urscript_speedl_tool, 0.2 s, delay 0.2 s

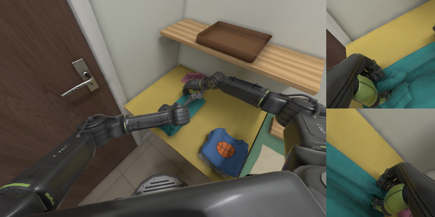R 157 565 511, 4 99 12, -76 -5 65, 28, tips 15 26 124, 21 69 126, 4 69 125, -12 68 122, -28 71 110. L 38 561 358, 21 96 17, 72 -4 -69, 30, tips 15 -24 124, 21 -70 125, 4 -69 125, -12 -70 122, -28 -72 110. Base. Head -8 54. Camera 604, 0 81 59, 100 0 0

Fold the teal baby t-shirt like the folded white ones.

speedl(in_tool([-0.003, -0.002, -0.035, -0.20, -0.09, -0.04]), a=5) # right
rq_move(180) # right
set_thumb([0.000, 0.000, 0.000]) # right
set_index([0.000, 0.000, 0.000]) # right
set_middle([0.000, 0.000, 0.000]) # right
set_ring([0.000, 0.000, 0.000]) # right
set_little([0.000, 0.000, 0.000]) # right
speedl(in_tool([0.010, 0.002, -0.043, 0.00, 0.00, 0.00]), a=5) # left
rq_move(174) # left
set_thumb([0.000, 0.000, 0.000]) # left
set_index([0.000, 0.000, 0.000]) # left
set_middle([0.000, 0.000, 0.000]) # left
set_ring([0.000, 0.000, 0.000]) # left
set_little([0.000, 0.000, 0.000]) # left
set_base([0.000, 0.000, 0.00])
set_head([0.00, 0.00])
